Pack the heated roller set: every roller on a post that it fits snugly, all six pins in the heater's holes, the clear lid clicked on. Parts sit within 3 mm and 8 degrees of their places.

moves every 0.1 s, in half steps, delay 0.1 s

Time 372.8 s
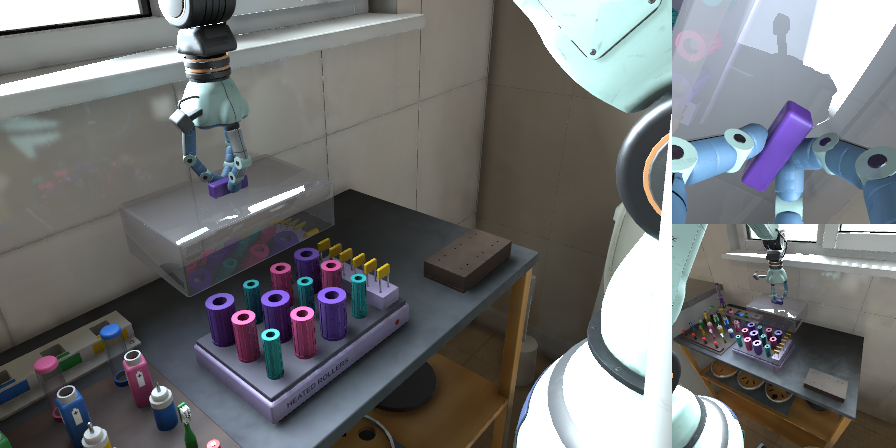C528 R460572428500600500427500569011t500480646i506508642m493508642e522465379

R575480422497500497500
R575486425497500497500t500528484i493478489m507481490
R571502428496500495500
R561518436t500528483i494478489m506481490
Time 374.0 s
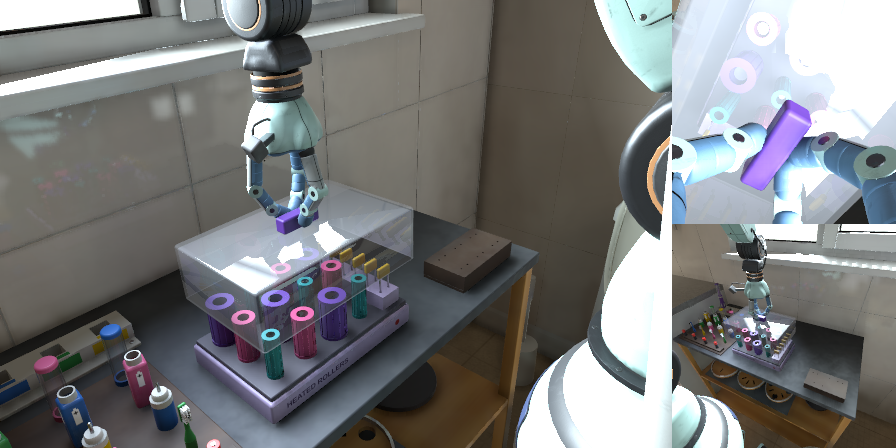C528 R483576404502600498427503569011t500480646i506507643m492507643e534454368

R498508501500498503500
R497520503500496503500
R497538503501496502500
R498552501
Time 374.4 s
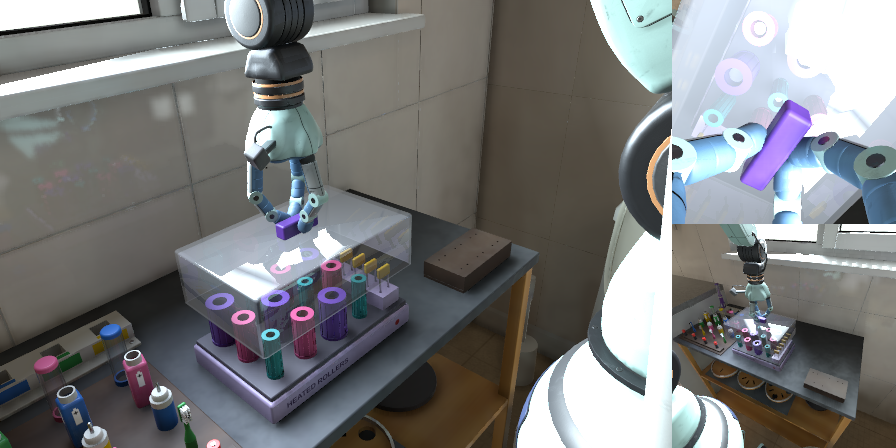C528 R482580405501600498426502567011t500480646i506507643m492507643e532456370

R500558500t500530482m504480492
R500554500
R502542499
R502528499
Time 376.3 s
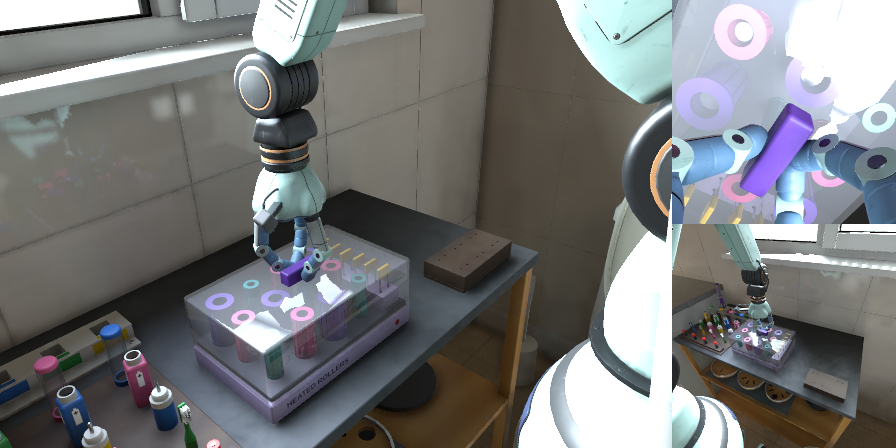C528 R483597405501600499426502567010t500481645i504509641m494508641e523463377

Rt500525488m517485486
hold
R500528503
R500520503
R498510501
R498500501
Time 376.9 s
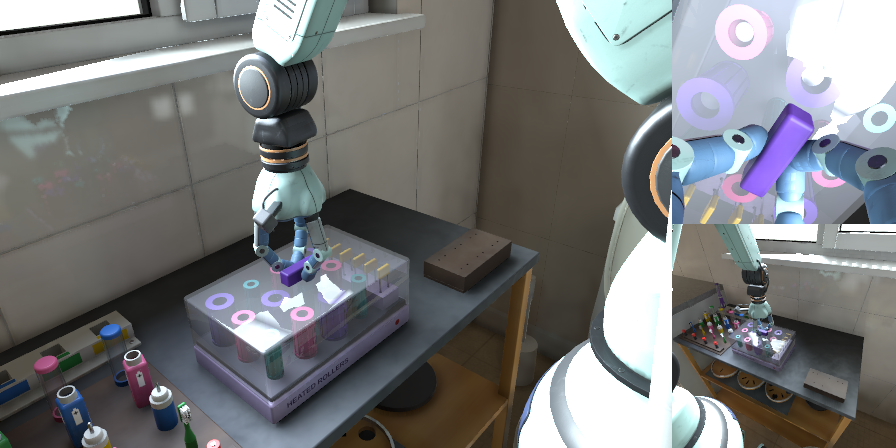C528 R483597405501600498426502567010t500481645i504509642m494508641e523463377

R500492503
R500492503
Ri482483484
hold
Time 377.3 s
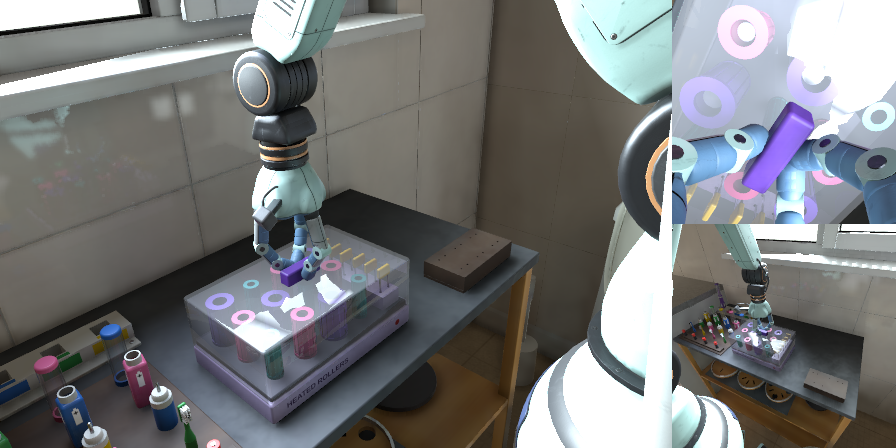C528 R483596404501600498426502567011t500481646i505509642m494509642e524463376

hold
R498498501t500513494i490491492m509492493
Rt500500499i499500500m501500500
Rt500498500i502501500m498501500
Rt500499500i501500500m499500500
R498484501t500499500i502501500m498501500
R502466499t500497499i505502500m495502500
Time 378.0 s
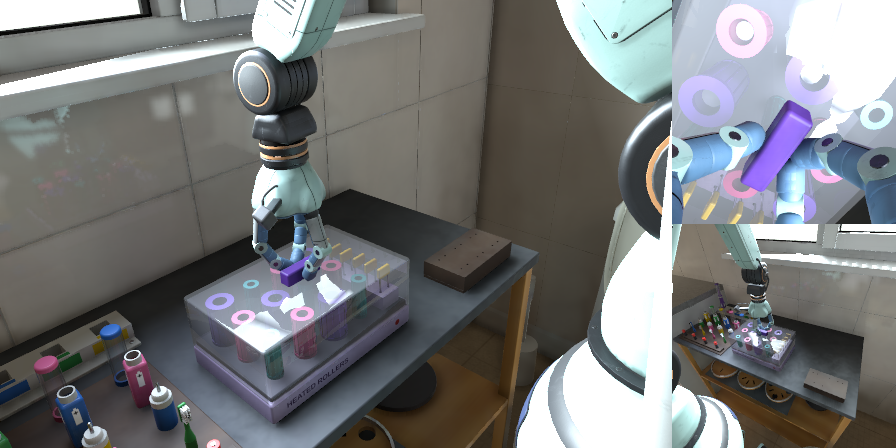C528 R482596405501600498426502567016t500477646i506510643m492510643e524462376

R514444489t500489500i516506502m486506502
R528432474i517505503m485505503
R545436454501500502500t500494501i515504503m487504503
R558450441m492502502
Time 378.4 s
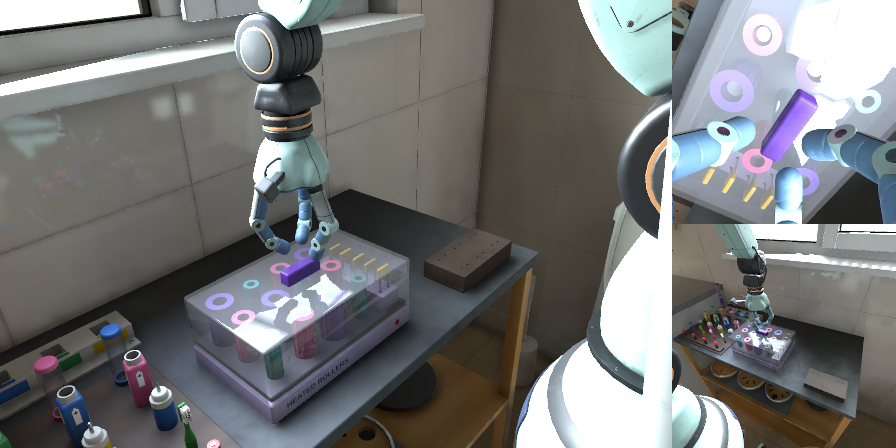C528 R486583401500600499426501567039t500468646i521514645m479514645e535453367

R564458436501500502500t500501500
R561462442i502500501
R547474456
R528490474i501500500m499500500
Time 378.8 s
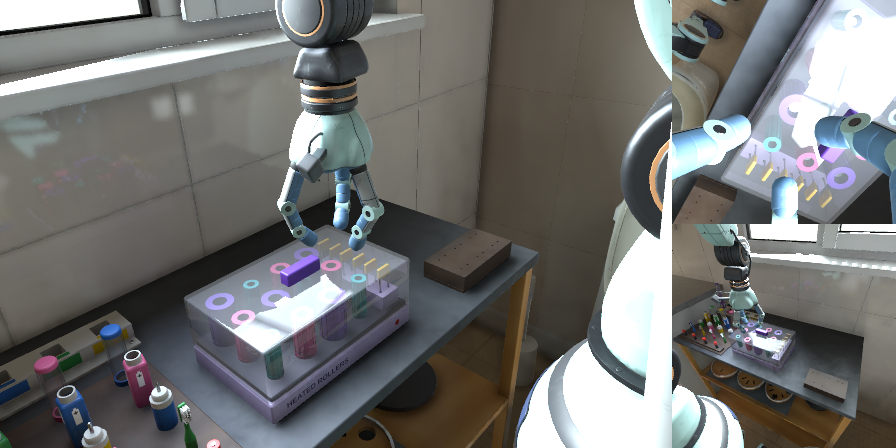C528 R500574388499600501426499567046t500468647i526516647m474516646e550446356

R513498487
hold
hold
hold
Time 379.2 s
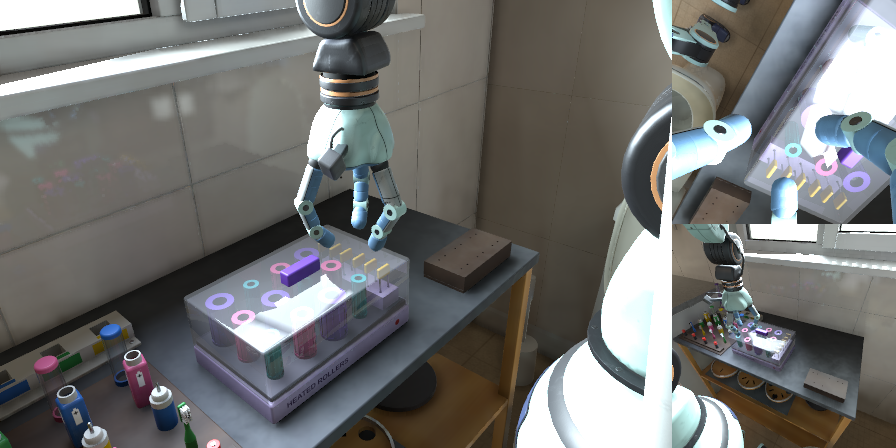C528 R502573386499600500426499567047t500468647i527516646m473516646e552445355

hold
hold
hold
hold
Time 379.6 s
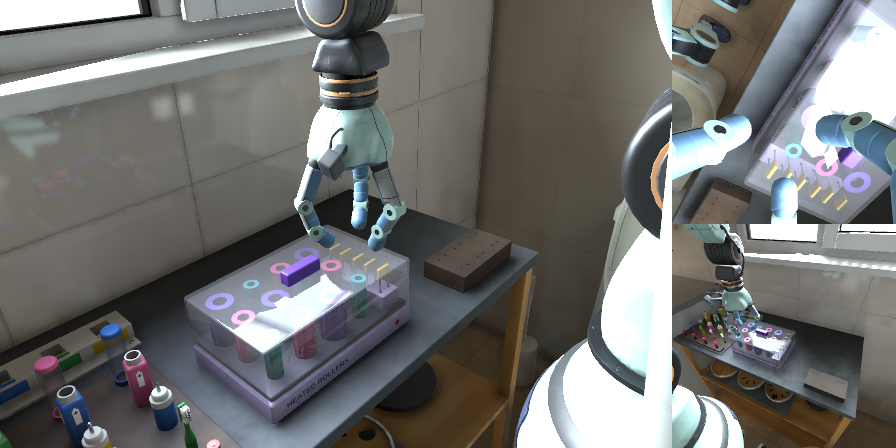C528 R502573386499600500426500567047t500468647i527516646m473516646e552445355

hold
hold
hold
hold
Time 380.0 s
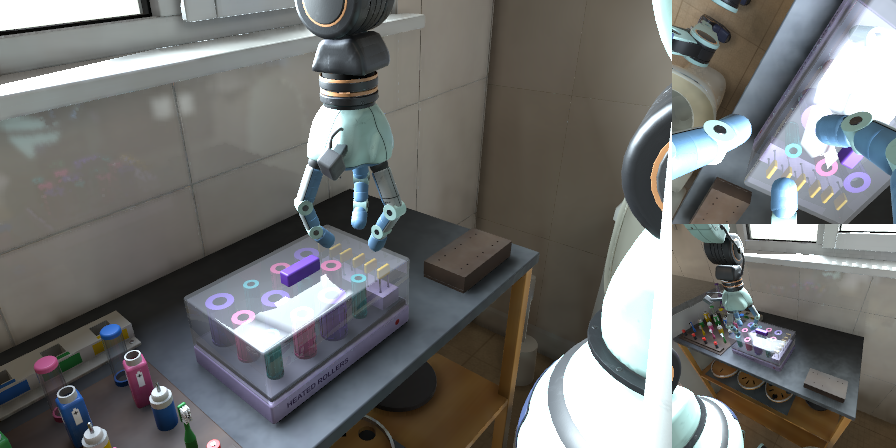C528 R502573386499600500426500567047t500468647i527516646m473516646e552445355

done
